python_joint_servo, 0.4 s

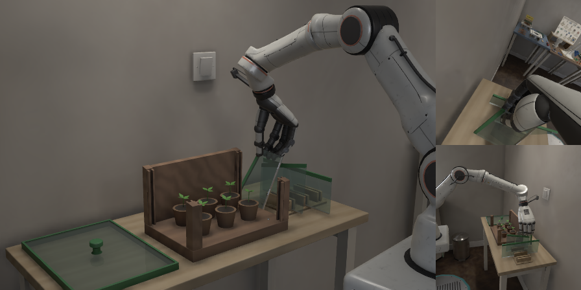R joints 12 38 72 -50 77 84, 739 -231 163, 20 16 -97, -22 -95 -20, 3, tips 21 54 178, 30 78 179, 6 78 179, -18 79 173, -39 80 155. Torso joints 481. Base. Camera -300 971 575, 70 -67 -24, -69 -72 0
arm.servo_j([0.216, 0.671, 1.249, -0.871, 1.336, 1.469])
arm.gripper.move(0.003)
arm.move_thumb(0.021, 0.054, 0.178)
arm.move_index(0.030, 0.078, 0.179)
arm.move_middle(0.006, 0.078, 0.179)
arm.move_ring(-0.018, 0.079, 0.173)
arm.move_little(-0.039, 0.080, 0.155)
torso.move(0.481)
base.move(0.000, 0.000, 0.000)

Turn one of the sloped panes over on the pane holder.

arm.gripper.move(0.000)
arm.move_thumb(0.024, 0.085, 0.165)
arm.move_index(0.029, 0.063, 0.173)
arm.move_middle(0.006, 0.071, 0.175)
arm.move_ring(-0.017, 0.071, 0.172)
arm.move_little(-0.039, 0.077, 0.155)
